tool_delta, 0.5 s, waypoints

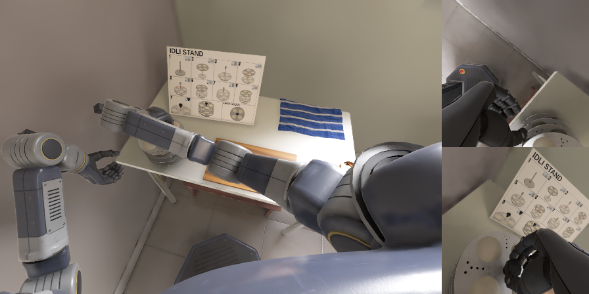R -231 557 426, 0 100 1, 34 -1 94, 23, tips 15 29 123, 22 66 125, 4 67 125, -12 62 121, -28 64 109. L -339 528 284, 35 61 71, 33 -79 52, 27, tips 15 -26 125, 21 -68 125, 4 -67 125, -12 -68 122, -28 -70 109. Base. Camera 710, 0 85 53, 100 0 0

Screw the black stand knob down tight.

R501500499501499487515t500491500i500508500m500507500r500512500l500512500 L501500501500500500499t500500500i500501500m500501500r500501499l500500500 B500500500
